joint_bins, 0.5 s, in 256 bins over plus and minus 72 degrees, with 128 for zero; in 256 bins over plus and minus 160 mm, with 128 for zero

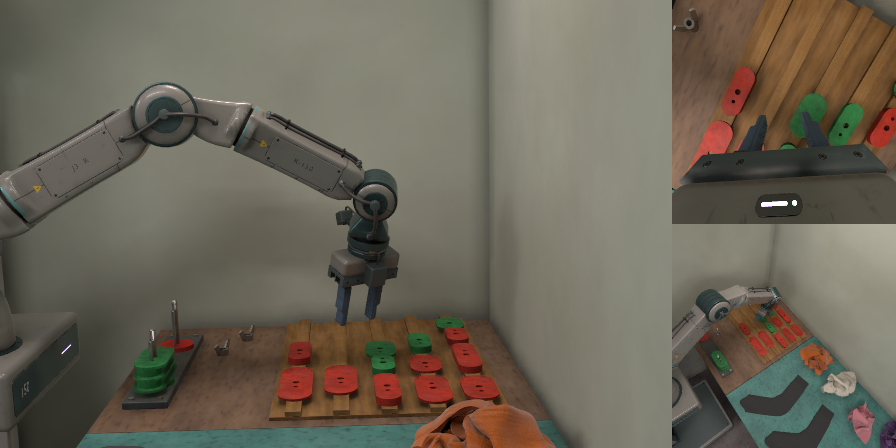R joints -9 54 -4 65 21 70 55, 673 137 87, -16 27 -95, 84 54 1, 49. Torso joints 497. Base. Camera 655 -1321 478, -1 99 -16, 100 0 -3

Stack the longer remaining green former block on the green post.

126 156 121 79 140 133 181 115 128 128 128 128
